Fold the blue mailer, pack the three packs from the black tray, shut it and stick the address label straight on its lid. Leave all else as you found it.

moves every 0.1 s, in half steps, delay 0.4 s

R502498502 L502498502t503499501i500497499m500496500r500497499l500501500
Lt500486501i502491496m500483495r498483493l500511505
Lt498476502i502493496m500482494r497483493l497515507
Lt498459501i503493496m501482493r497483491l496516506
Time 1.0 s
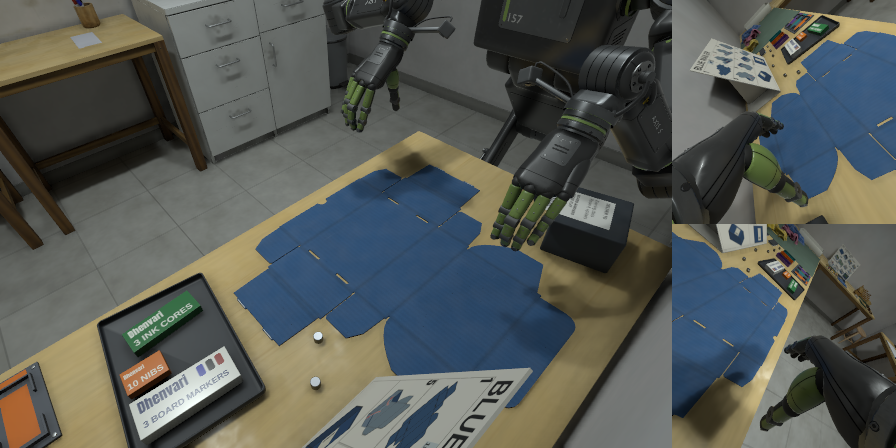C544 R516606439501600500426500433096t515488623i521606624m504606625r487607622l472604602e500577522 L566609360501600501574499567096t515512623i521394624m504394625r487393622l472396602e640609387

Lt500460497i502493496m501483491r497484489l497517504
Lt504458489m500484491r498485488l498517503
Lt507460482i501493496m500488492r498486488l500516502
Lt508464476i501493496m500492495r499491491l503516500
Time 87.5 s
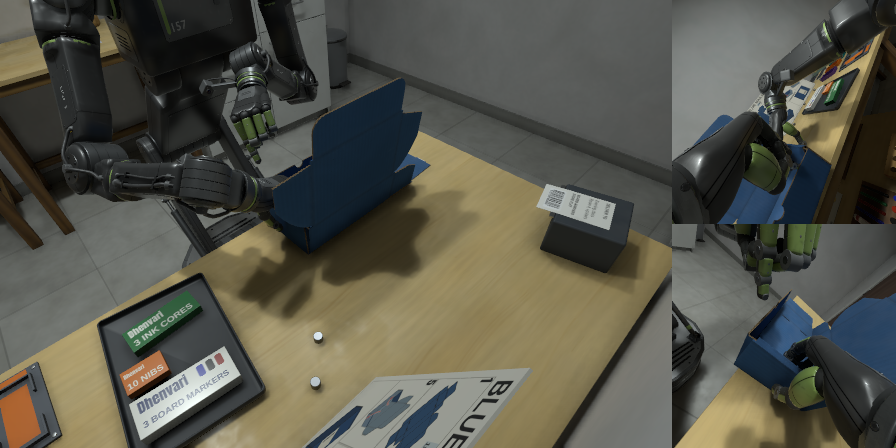C544 R467630386509599510568486572029t516531624i521575625m504575625r487573622l472572609e385601394 L454610410523583450505550586000t523455583i517450625m506457577r490460570l477461563e466622516

L510514464498506500500t500499499i500498501
L503514476i500498501
L501512488500502500500
hold
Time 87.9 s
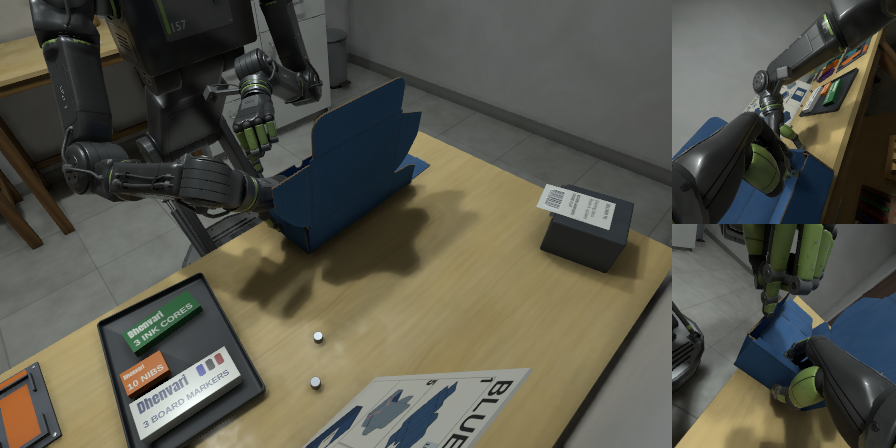C544 R467630386509599510568486572029t515531624i521575625m504575625r487573622l472572609e385601394 L457613401520584450510549586000t521457581i518454624m506456575r490459566l477461560e471620509

hold
hold
L498502496
L496504492498498500500
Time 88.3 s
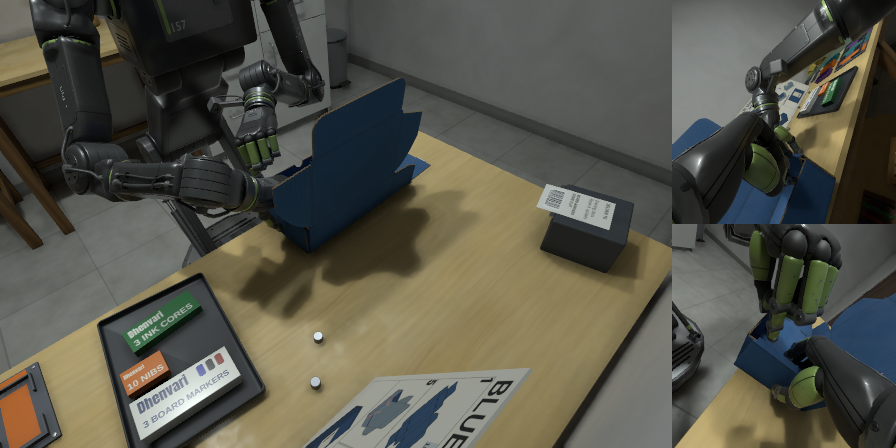C544 R467630386509599510568486572029t516531624i521575625m504575625r487573622l472572609e385601394 L457615398519584449511550586000t521456580i518452625m506456575r490459566l477461560e472619508

L496502494
hold
L500498502
hold
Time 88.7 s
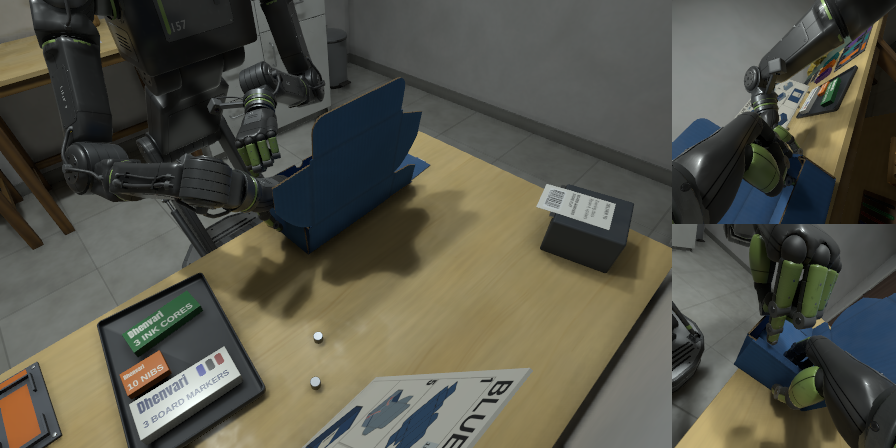C544 R467630386509599510568486572029t516531624i521575625m504575625r487573622l472572609e385601394 L457616396520584449511550586000t521456580i518452625m506456575r490459566l477461560e471619507

L500500502
L502506502
L502514502
L502520502
L500522502
L502526504502500500500
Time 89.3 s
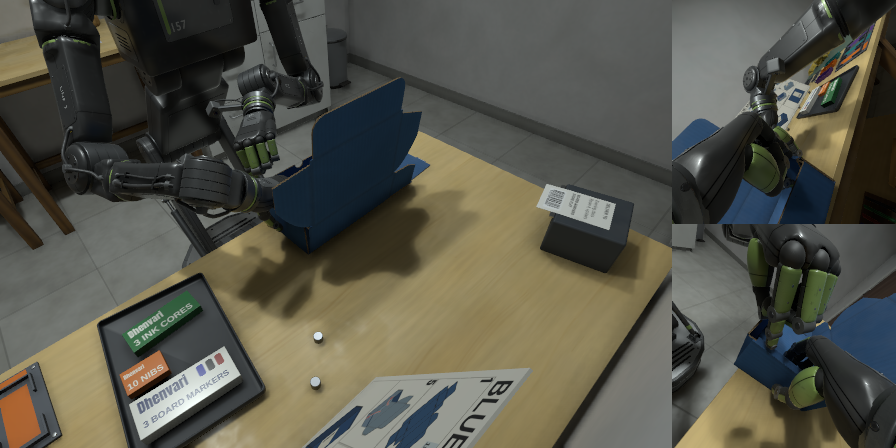C544 R467630386509599510568486572029t515531624i521575625m504575625r487573622l472572609e385601394 L457617396520583449511550586000t521456580i518452625m506456575r490459566l477461560e470620507

L504526504i500504499
R502496502 L506526504
R500496500i500493499m500497499r501498500 L504516502
L504516504i500506498
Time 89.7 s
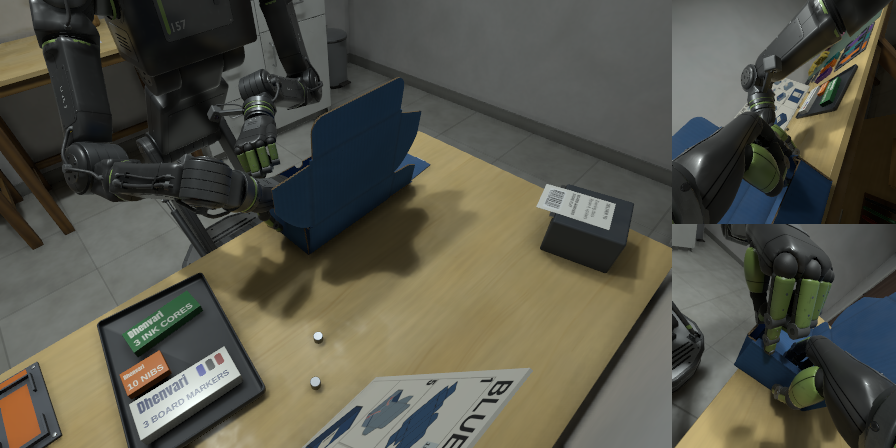C544 R467630386509599510568486572029t515531624i521575625m504575625r487573622l472572609e385601394 L456619396520583448511551585000t521456580i517448626m506456575r490459566l477461560e470620509

L504520504i501506498
L504520502i501507498
hold
Lt500502501
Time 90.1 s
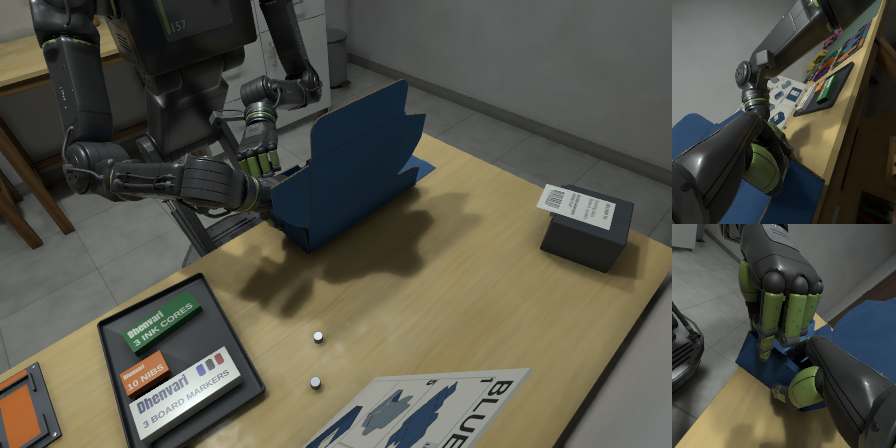C544 R468630386509599510568486572028t516532624i521576625m504575625r488572622l472572609e385601394 L456622396519583448511551585000t521455580i517448626m506456574r490459566l477461560e469620510

Li501509497
L500500500500500500500i501510497
hold
L502498502t501502501i502510497
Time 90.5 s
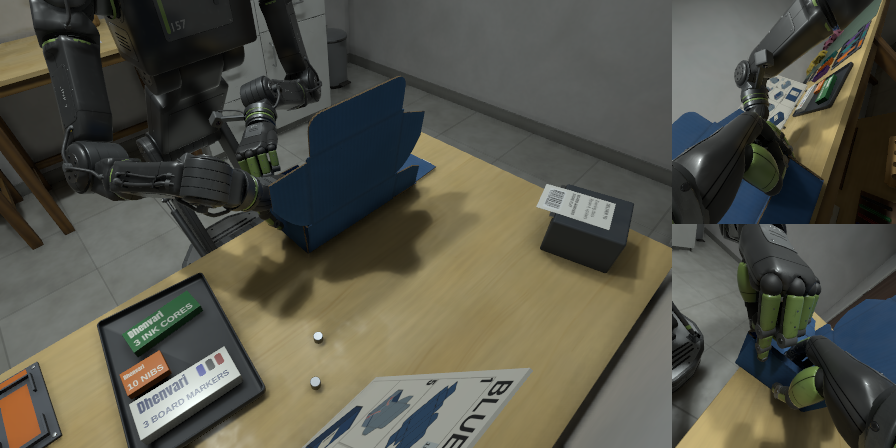C544 R468630386509599510568486572028t516532624i521576625m504575625r488572622l472572609e385601394 L456622396519583448511551585000t521455580i517448626m506456574r490459566l477461560e469620510

L502490504
L500478506
Rt498507498i500492499r500498500 L500468506i501506498
L504466506500502500500t500499500i500505498
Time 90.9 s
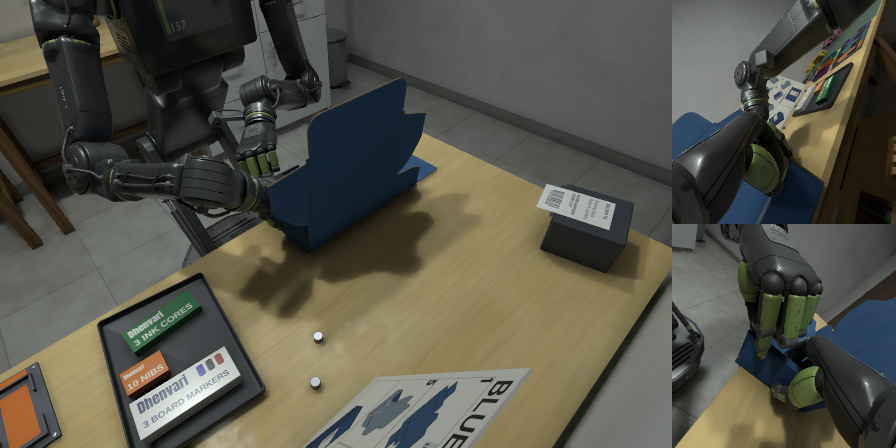C544 R468630386509599510568486572027t517533624i521576625m504574624r488572622l472572609e385601394 L456622396519584448511550586000t521456580i517452625m506456574r490459566l477461560e469620509

L511474511500506500500
L515488513500506500500i499499500
L511494511500504500500i500497501
Rt497509497i500494499
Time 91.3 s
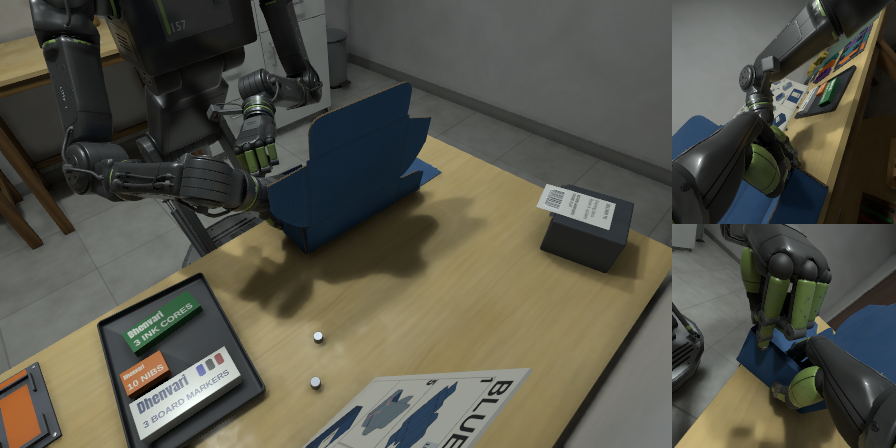C544 R467630386509599510568486572027t517532624i521575625m504574624r488571622l472572609e385601394 L456616396519584448511550586000t522458581i519459622m506456574r490459566l477461560e471620507

Li500497501
hold
hold
L500500496
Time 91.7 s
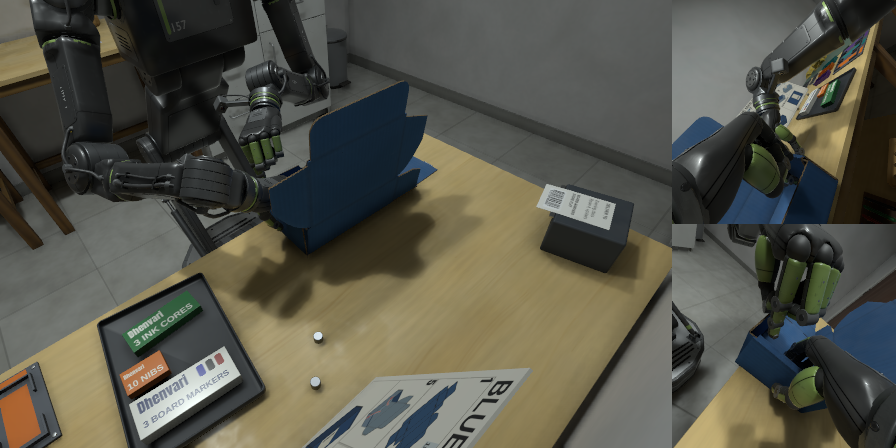C544 R468630386509599510568487572027t516532624i521575625m504574624r488571622l472572609e385601394 L459615398517584448514550585000t521457581i518457623m506456574r490459566l477461560e475619509

L500500492500500498500
Rt500509497r500497499 L498500494
L498502500
L500502502
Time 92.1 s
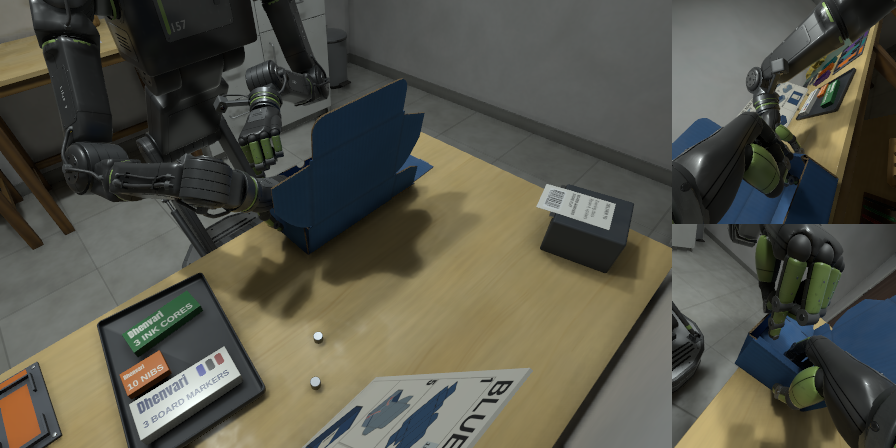C544 R467630386509599510568486572027t515532624i521574625m504574624r488571622l472572609e385601394 L459615397517584448514550585000t521457581i518456623m506456574r490459566l477461560e475619508

L502502504
L500502502
L500502502
L500502502
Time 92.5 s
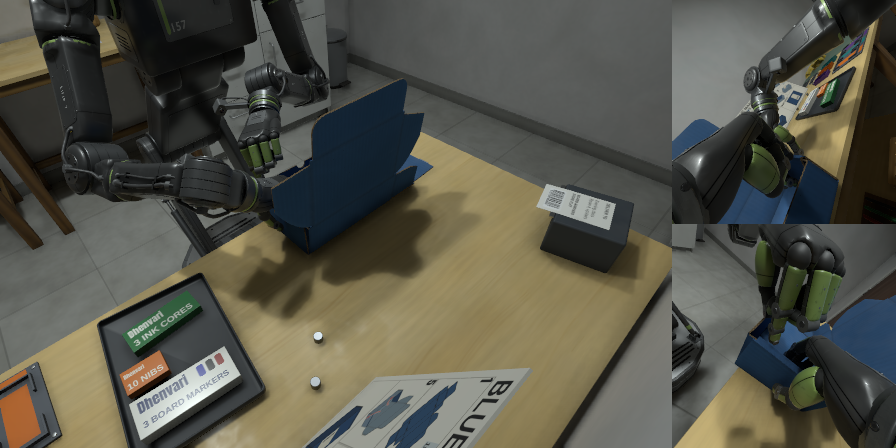C544 R467630386509599510568486572027t515532624i521574625m504574624r488571622l472572609e385601394 L458616396518584448515550585000t521457581i518456623m506456574r490459566l477461560e474618508

L500504502
hold
Li499498501
Li499497501
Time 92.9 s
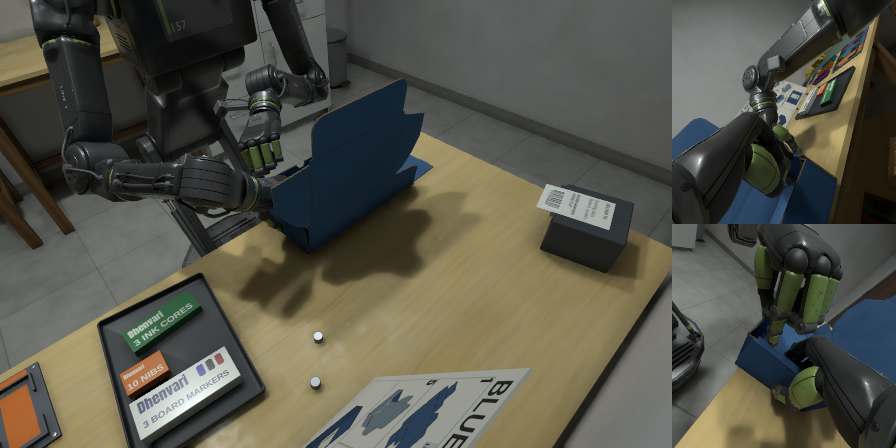C544 R467630386509599510568486572027t515532624i521574625m504574624r488571622l472572609e385601394 L459617396518583448515550585000t521457581i518456623m506456574r490459566l477461560e474619508

Li499497501
Li499496501
L500502502
L500504502i499496501
L500506502i499495502
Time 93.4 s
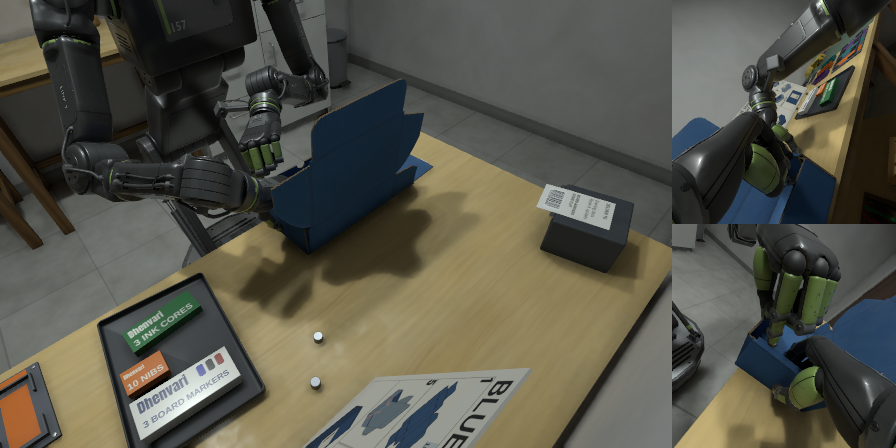C544 R467630386509599510568486572027t515531624i521574625m504574624r488571622l472572609e385601394 L458617396518584448515550585000t521457581i518455624m506456574r490459566l477461560e474619508

L500508502
Li499495502
Rm500499500 L500508500i499495501
Li499496501
Rt501510497 Li499498501
